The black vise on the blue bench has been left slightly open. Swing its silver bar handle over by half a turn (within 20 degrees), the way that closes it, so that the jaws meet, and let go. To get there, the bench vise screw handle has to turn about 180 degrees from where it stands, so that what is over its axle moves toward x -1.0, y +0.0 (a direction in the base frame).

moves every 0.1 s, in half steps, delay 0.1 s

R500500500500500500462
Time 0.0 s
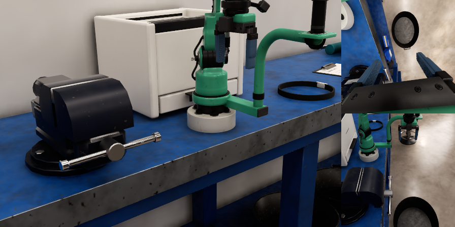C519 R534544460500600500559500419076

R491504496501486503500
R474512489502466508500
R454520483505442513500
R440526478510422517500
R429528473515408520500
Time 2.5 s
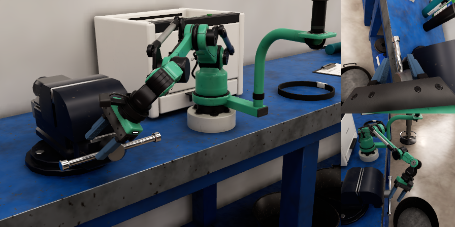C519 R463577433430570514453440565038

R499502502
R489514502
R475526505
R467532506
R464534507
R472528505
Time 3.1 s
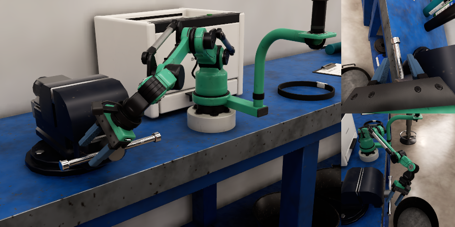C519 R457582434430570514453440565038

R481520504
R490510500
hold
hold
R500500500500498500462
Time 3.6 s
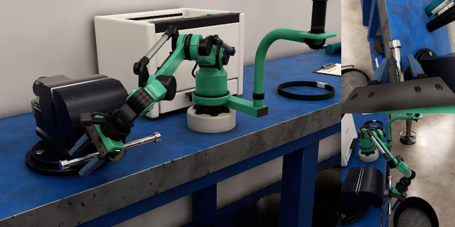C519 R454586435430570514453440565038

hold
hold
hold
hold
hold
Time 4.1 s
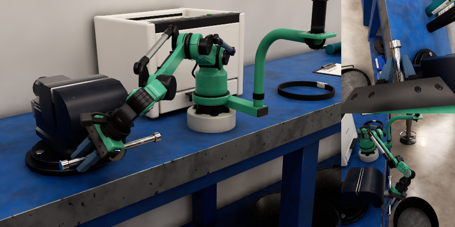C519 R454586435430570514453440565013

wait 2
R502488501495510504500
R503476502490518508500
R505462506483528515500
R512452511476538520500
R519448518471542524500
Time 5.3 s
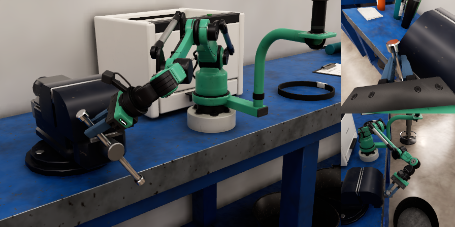C519 R462569442418550527514472595013

R547494537432542546500
R548504536428538548500
R545514533424534550500
R542524531419528551500
R537534528413520549500
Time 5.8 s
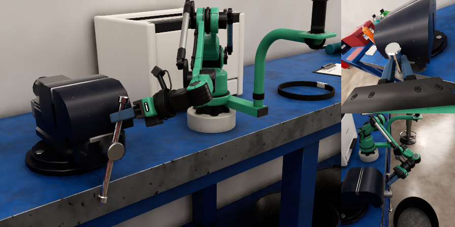C519 R474569451409528531541544580013

R530540523411514548500
R522542518416510541500
R516544511417506535500
R510540507426502529500
R505534503437500524500
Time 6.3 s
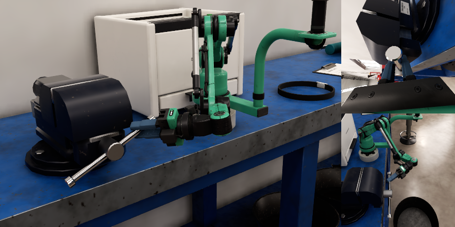C519 R481579456404512525517596520014

R502526501450500516500
R500518500462500510500
R500512500477500506500
hold
hold
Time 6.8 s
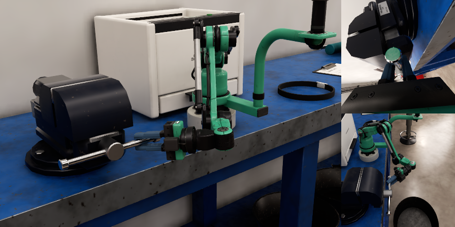C519 R481584456403509522506599487014

R500504500496500502524
hold
hold
hold
hold
hold
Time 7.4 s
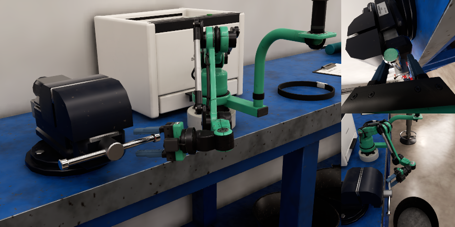C519 R481584456403509522505599486038

R503500499
R509498494
R515496489
R527492482499500497500
R536486476499500494500
R542476471498500489500
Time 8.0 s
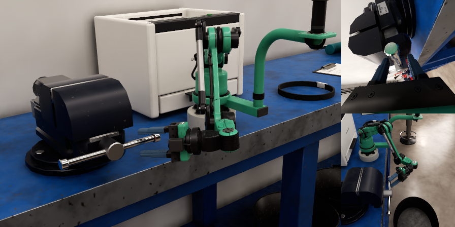C519 R486583453403510522507599485038

R542466471496500485538
R537460475495500479500
R531456480495500475500
R526452484495500472500
R521452488493500471500
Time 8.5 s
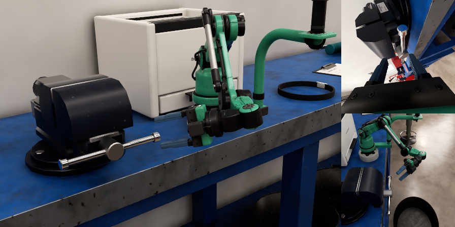C519 R495573447406528521524595481066

R514460490493500471500
R509470494494500477500
R504482498496498488500
hold
R500500500500500500500
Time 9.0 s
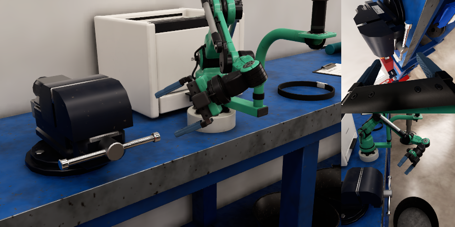C519 R498565445413546519542588477076

hold
hold
hold
hold
hold
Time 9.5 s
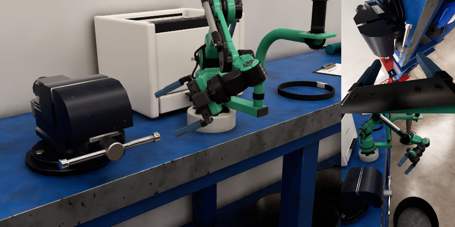C519 R498565445413546519542588477076

hold
hold
hold
hold
hold
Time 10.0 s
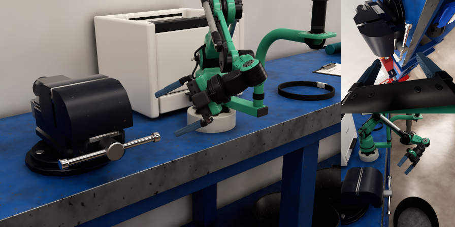C519 R498565445413546519542588477076

done
